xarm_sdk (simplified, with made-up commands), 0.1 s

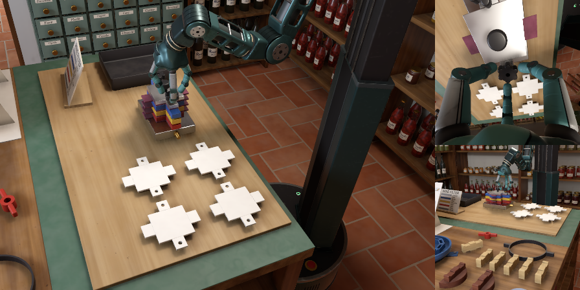R 469 136 159, -1 0 -100, -94 33 1, 45, tips 0 -31 153, 27 15 152, -27 16 152. Base. Camera 363 1169 856, -3 -76 -65, -100 -1 6
arm.set_servo_cartesian([469.2, 136.0, 158.9, 179.7, 0.0, -109.3])
arm.set_gripper_position(261)
arm.move_thumb(0.0, -30.8, 152.6)
arm.move_index(26.8, 15.5, 152.1)
arm.move_middle(-27.2, 15.7, 152.5)
base.move(0.0, 0.0, 0.0)

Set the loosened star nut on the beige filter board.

arm.set_servo_cartesian([469.2, 136.0, 166.8, 179.7, 0.0, -123.3])
arm.set_gripper_position(227)
arm.move_thumb(0.0, -28.8, 152.6)
arm.move_index(25.8, 14.5, 152.1)
arm.move_middle(-25.2, 14.7, 152.5)
base.move(-0.1, 0.0, 0.0)
